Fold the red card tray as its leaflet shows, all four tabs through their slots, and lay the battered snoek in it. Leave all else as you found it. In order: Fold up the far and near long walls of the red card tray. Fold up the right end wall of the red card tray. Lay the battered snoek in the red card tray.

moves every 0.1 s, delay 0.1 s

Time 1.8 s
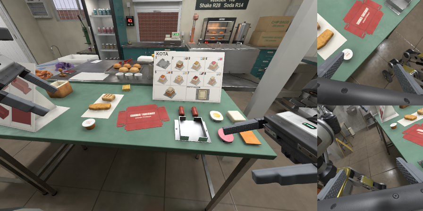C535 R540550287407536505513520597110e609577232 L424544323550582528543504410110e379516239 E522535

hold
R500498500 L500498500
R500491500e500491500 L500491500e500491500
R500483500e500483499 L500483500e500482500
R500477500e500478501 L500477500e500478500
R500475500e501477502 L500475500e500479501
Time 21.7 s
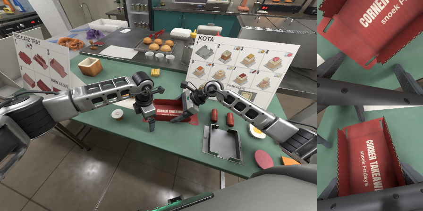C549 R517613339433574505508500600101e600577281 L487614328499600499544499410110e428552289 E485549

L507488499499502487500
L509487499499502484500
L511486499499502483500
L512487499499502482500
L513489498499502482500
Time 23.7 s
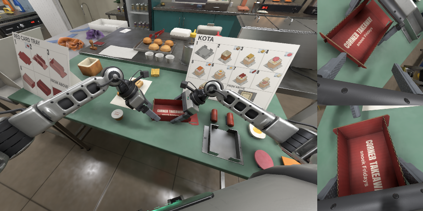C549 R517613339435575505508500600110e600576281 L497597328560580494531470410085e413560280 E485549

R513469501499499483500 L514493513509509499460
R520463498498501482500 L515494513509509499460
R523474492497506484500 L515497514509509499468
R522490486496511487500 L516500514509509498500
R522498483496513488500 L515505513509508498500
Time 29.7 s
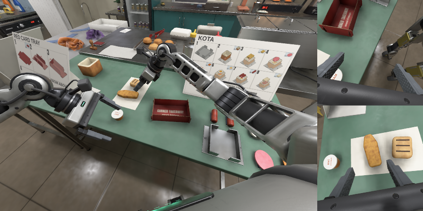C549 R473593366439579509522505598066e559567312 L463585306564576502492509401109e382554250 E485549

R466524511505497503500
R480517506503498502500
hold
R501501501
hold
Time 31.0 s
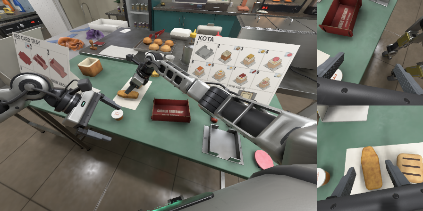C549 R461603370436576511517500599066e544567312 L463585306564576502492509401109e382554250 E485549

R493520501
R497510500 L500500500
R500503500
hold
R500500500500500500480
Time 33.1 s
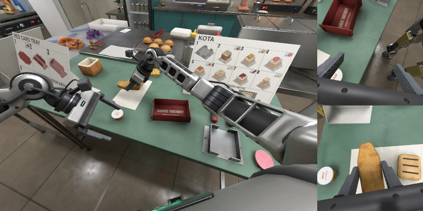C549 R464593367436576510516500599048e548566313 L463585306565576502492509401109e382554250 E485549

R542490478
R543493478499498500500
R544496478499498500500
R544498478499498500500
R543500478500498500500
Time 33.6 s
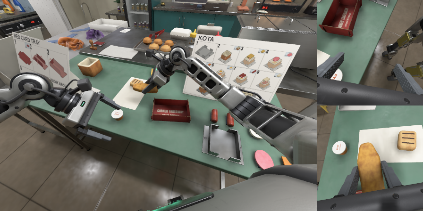C549 R487589355436576509513500599048e571571307 L463585306565576502492509401109e382554250 E485549

R543502478500497500500
R543505477
R543508478499498500500
R540515480499498500500
R534519483500498500500
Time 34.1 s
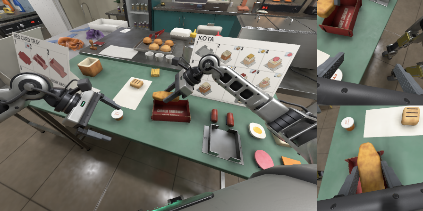C549 R510592343436576506509500600048e594571294 L463585306565576502492509401109e382554250 E485549

R520513489
hold
hold
hold
R500523500e496510494
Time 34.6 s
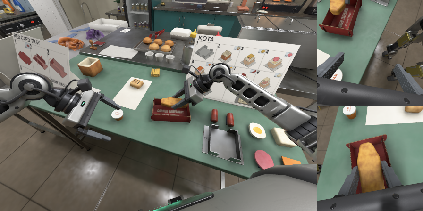C549 R518596339436576505508500600048e603569286 L463585306565576502492509401109e382554250 E485549

R500543500
R500539500
R501523500
R501510500
hold
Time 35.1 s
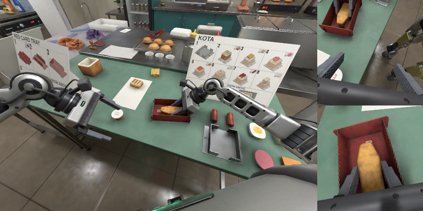C549 R518612339436576505508500600048e601574283 L463585306564576502492509401109e382554250 E485549

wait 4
R500499500
hold
hold
hold
R499500500500500500511
hold
hold
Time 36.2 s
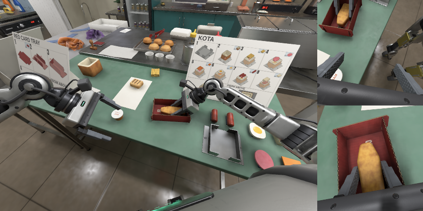C549 R517612339436576505508500600058e601574283 L463585306564576502492509401109e382554250 E485549

hold
R502489499
R504469497
R509456494
R515455490
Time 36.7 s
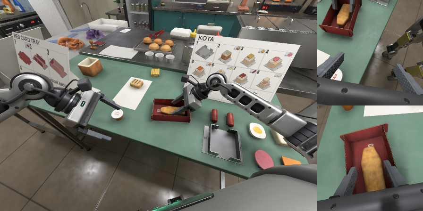C549 R519603338436576505508500600059e603572283 L463585306565576502492509401109e382554250 E485549

R522460486500500500519
R528466482
R528475481499499500534
R523485484e521474481
R520492488e518472483
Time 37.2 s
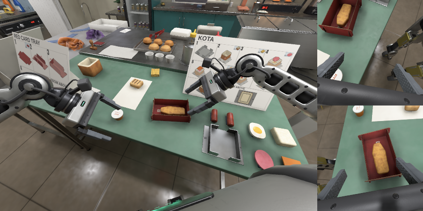C549 R532585330436577505508500600110e616557278 L463585307565576502492509401109e382554250 E485549

R518494489500500500500e518466483
R515494490e513471486
R508497494e506486492
Re501498498
R501500500
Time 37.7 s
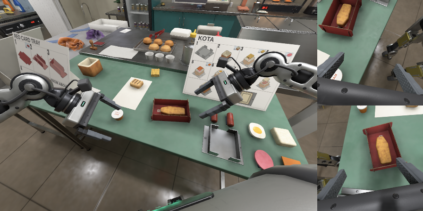C549 R539582325436577505508500600110e624543270 L463585307565576502492509401109e382554250 E485549

hold
hold
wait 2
R500501500
hold
hold
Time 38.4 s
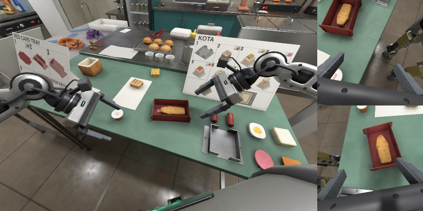C549 R539582325436577505508500600110e624543270 L463585306564576502492509401109e382554250 E485549

hold
hold
hold
hold
hold
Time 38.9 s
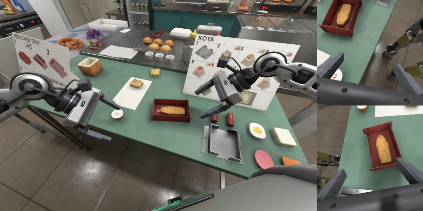C549 R539582325436577505508500600110e624543270 L463585306564576502492509401109e382554250 E485549

hold
hold
hold
hold
hold
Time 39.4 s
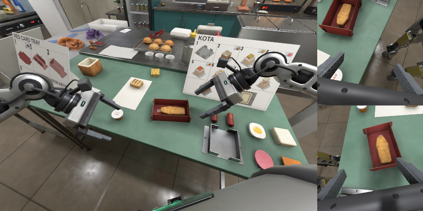C549 R539582325436577505508500600110e624543270 L463585306564576502492509401109e382554250 E485549

done
